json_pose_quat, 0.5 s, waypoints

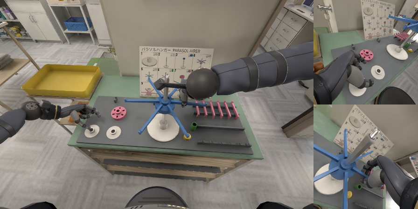R 464 -108 231, 3 -3 -100, 99 -11 3, 13, tips 15 32 125, 24 60 126, 7 60 126, -10 42 56, -22 42 51. L 456 305 98, -29 -65 -70, -94 34 7, 39, tips 15 -10 124, 15 -83 126, 6 -44 74, -10 -40 66, -21 -39 60. Base. Head 0 51. Camera 126 1 628, 63 0 -78, 0 -100 0
{"right": {"position": [0.464, -0.108, 0.231], "rotation": [0.019, 0.746, 0.666, 0.000], "gripper": 0.013, "thumb": [0.015, 0.032, 0.125], "index": [0.024, 0.060, 0.126], "middle": [0.007, 0.060, 0.126], "ring": [-0.010, 0.042, 0.056], "little": [-0.022, 0.042, 0.051]}, "left": {"position": [0.456, 0.305, 0.098], "rotation": [0.334, 0.541, -0.747, 0.194], "gripper": 0.039, "thumb": [0.015, -0.010, 0.124], "index": [0.015, -0.083, 0.126], "middle": [0.006, -0.044, 0.074], "ring": [-0.010, -0.040, 0.066], "little": [-0.021, -0.039, 0.060]}, "base": [0.000, 0.000, 0.000], "head": [-0.001, 0.889]}

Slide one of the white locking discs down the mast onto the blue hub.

{"right": {"position": [0.466, -0.182, 0.263], "rotation": [-0.060, 0.715, 0.692, 0.076], "gripper": 0.057, "thumb": [0.015, 0.011, 0.125], "index": [0.024, 0.082, 0.125], "middle": [0.007, 0.083, 0.126], "ring": [-0.010, 0.040, 0.062], "little": [-0.021, 0.039, 0.057]}, "left": {"position": [0.453, 0.370, 0.064], "rotation": [0.274, 0.565, -0.750, 0.207], "middle": [0.007, -0.044, 0.074], "ring": [-0.010, -0.041, 0.066]}}
